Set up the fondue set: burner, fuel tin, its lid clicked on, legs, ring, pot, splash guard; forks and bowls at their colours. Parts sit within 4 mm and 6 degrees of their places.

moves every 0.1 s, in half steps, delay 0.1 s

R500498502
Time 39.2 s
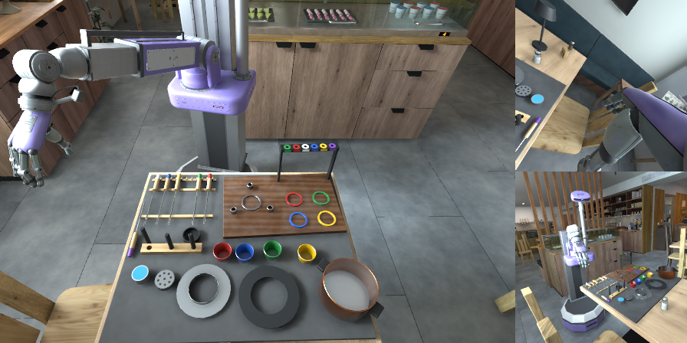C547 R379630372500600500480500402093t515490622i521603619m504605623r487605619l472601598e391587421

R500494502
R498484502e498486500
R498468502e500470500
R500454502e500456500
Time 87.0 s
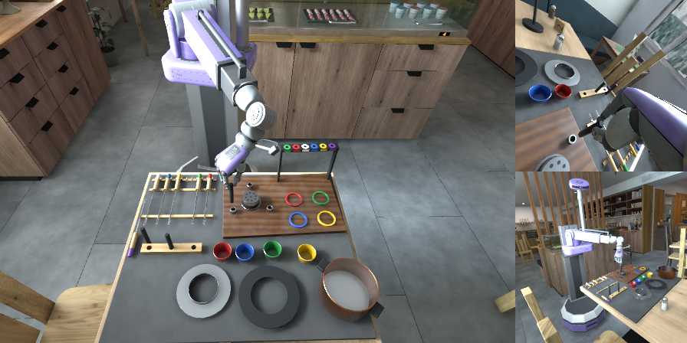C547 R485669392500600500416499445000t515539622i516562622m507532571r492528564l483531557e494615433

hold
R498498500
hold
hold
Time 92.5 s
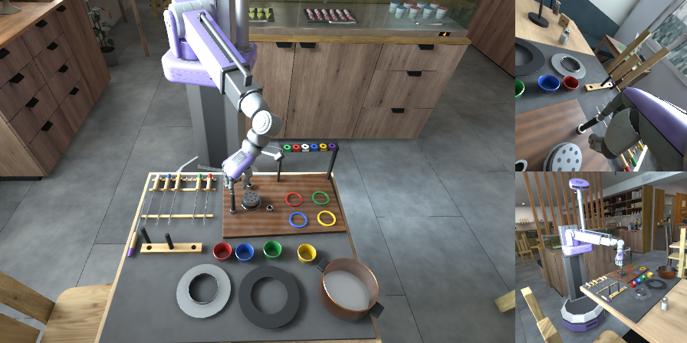C547 R489678395499600500417499445012t515526622i515569623m506536587r491531578l481532570e498623435

R498512500
hold
R500514502i500501501
hold
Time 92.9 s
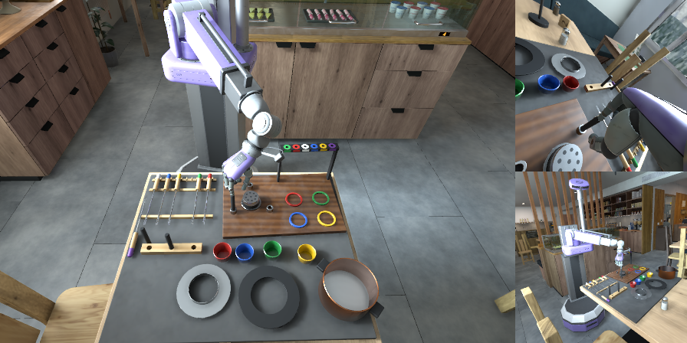C547 R489679395498600499417498444012t515526622i515569623m506536587r491531578l481532570e499623435

hold
hold
hold
R498498500
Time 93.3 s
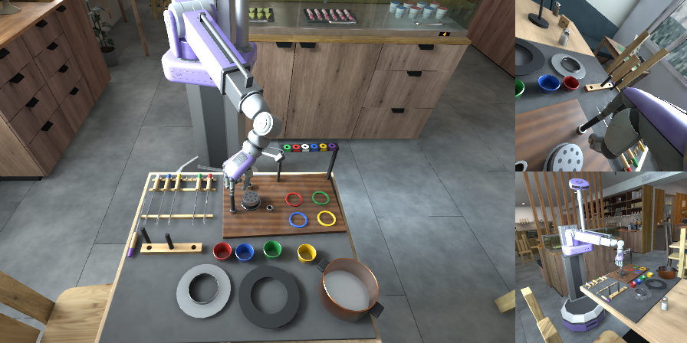C547 R489679395498600498417497444013t515526622i515571623m506536587r491531578l481532570e499624435

R496486499504502497500i500498500
R480470489502504498500
R462460477500506498500
R437468459500510498500
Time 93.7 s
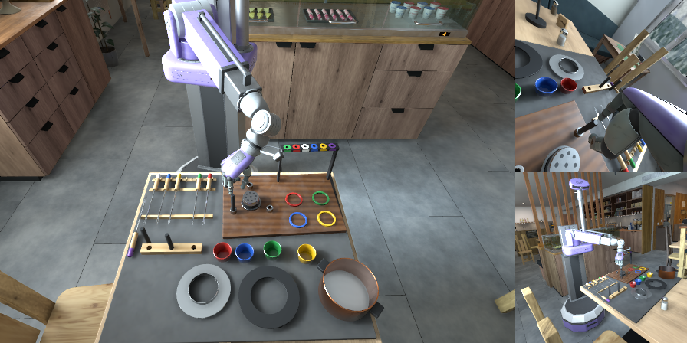C547 R486674392499600499416499446012t515526622i515569623m506536587r491531578l481532570e496619433

R419482445500512500500
R408492439500512500500
R408496441500514500500i500501500
R406502441500514500500
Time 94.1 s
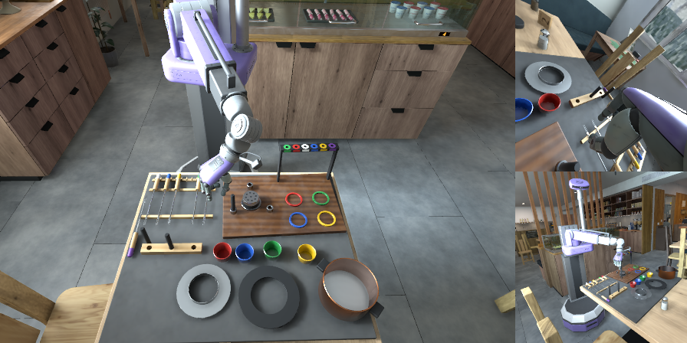C547 R469672381500600500411500454012t515526622i515569623m506536587r491531578l481532570e483617420

R406506439498514500500
R406512439498512500500
R408514441498512500500
R419518447500512502500
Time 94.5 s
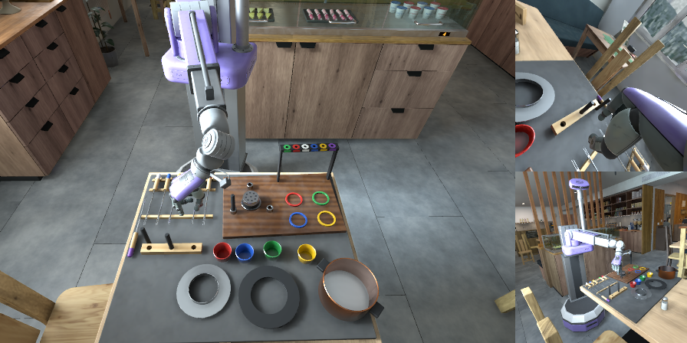C547 R450674368500600500407500463012t515526622i515570623m506536587r491531578l481532570e469619406

R435518455500510502500
R453518467498508500500
R468516476498506500500
R484512486
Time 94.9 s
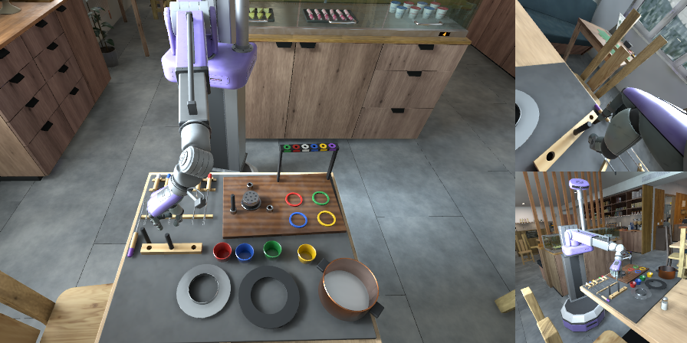C547 R439678360500600500405500468012t515526622i515570623m506536587r491531578l481532570e461623397

R493508493
hold
R498500502
hold
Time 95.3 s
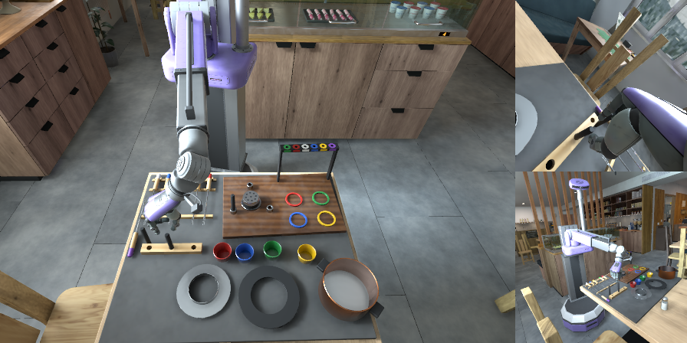C547 R439679359500600500405500469012t515526622i515570623m506536587r491531578l481532570e461624395

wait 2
R498508502
R498520502498502498500
R498528502
R498530502
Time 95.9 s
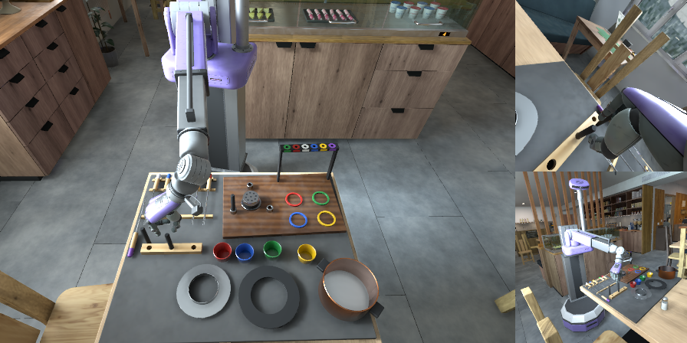C547 R439683359500600499405500470012t515526622i515570623m506536587r491531578l481532570e461627396

R498526502
R498518502
R498508500
hold
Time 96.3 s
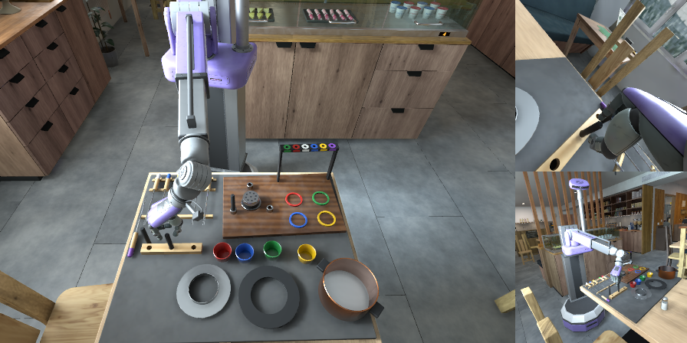C547 R439687359500600499405500470012t515526622i515570623m506536587r491531578l481532570e461631395

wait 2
Rt500504500i501494499
Rt500505500i501493499
Rt500505500
Rt500505500i499500500
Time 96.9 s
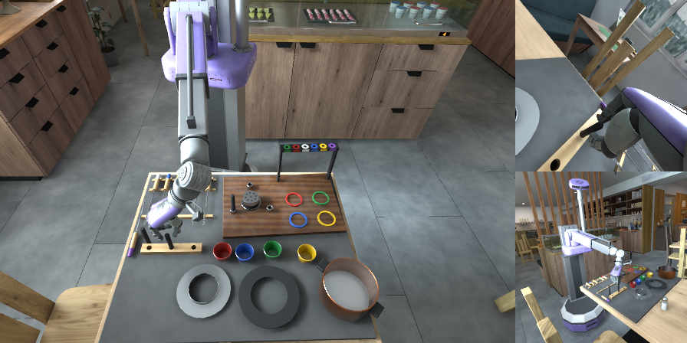C547 R439687359500600499405500470006t515529622i516564622m506536587r491531578l481532570e461631395

Rt500504500
Rt500505500i500501500
Rt500504500
Rt500504500
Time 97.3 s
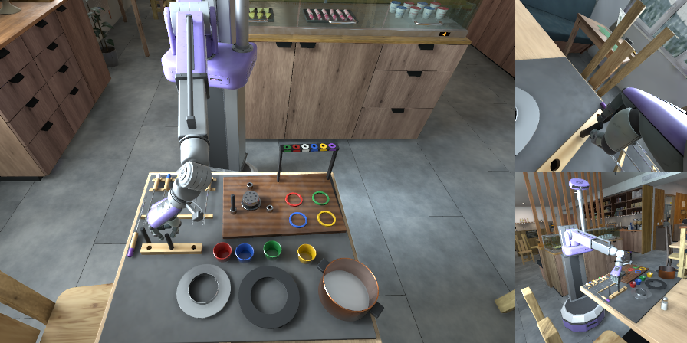C547 R439687359500600499405500470001t515535622i515564622m506536587r491531578l481532570e461631395

Rt500504500i500501501
Rt500504500
Rt500505500
Rt499505500i500497500
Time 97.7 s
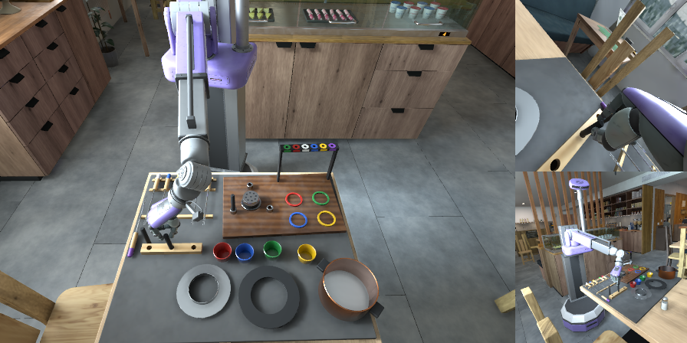C547 R439687359500600499405500470000t516538622i516566623m506536587r491531578l481532570e461631395

Rt499500499i500495499
Rt500504498i500497500
Rt501510496i501493499m500499497r500499497l501500498
Rt502517493i502488497m500498496r500499496l502499496
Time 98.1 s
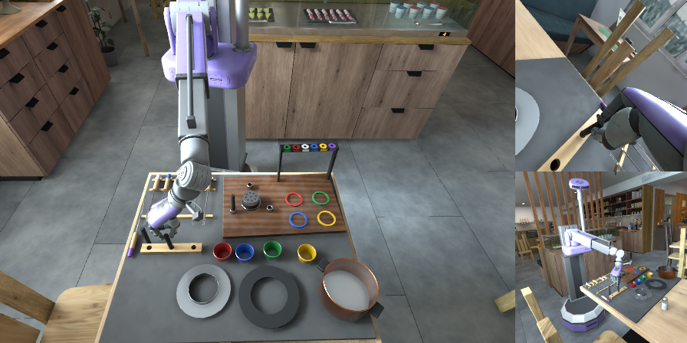C547 R439687359500600499405500470000t515539622i515564622m506536587r491531578l481532570e461631395

R498494502i502485497m500498496r500499496
R498488502t501516493m500498496r500499496l502499496
R501474504m500498496r500499496l502500496
R505458503m501498496r500499496l501499496
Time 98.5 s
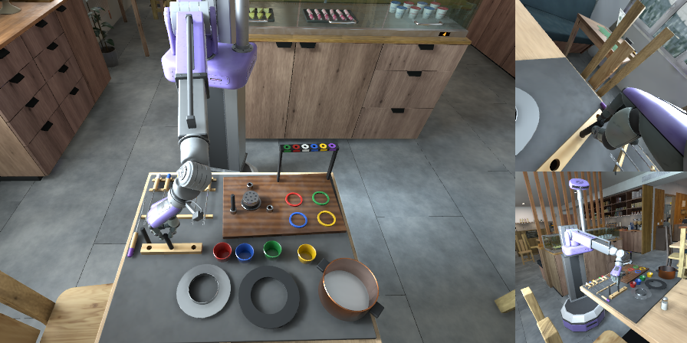C547 R439686359500600499405500469000t516540622i516563622m506535584r492530574l483531565e461629396

R526448512m501498496r500499496l501499496
R563448527500498500500m501499496r500499496l500499496
R591454541500496500500m500499496r500499496
R600464548500496500500m500499496r500499496l500500498
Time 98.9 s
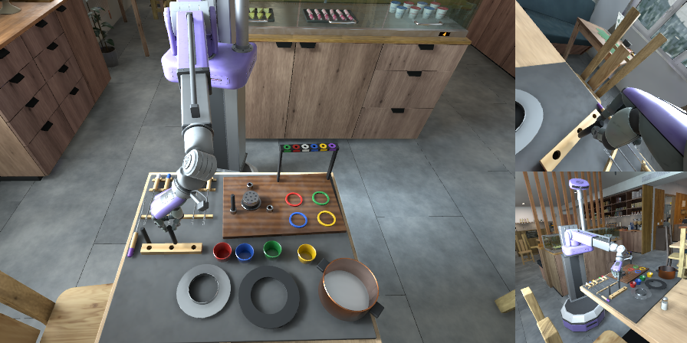C547 R447677362500600499405500469000t516540622i516563622m507534581r492529569l483530560e470621401

R602470549500496500500m500499496r500500496l501501498
R602474549502496500500m500499496r500500496
R604478549502496500500t502516493m500499496
R606480549502496498500m500499496r500500497
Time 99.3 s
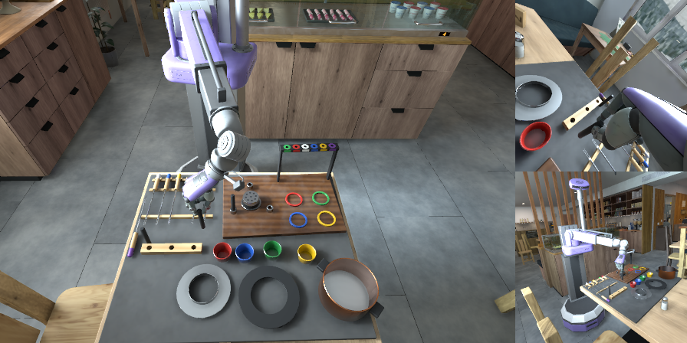C547 R469671372500600499406499466000t515540622i516563622m507534577r492528566l484531557e488617410

R604482549500496498500m500499496
R602484549500496498500m500499496
R605486551500496500500m500499496
R604490549502496500500
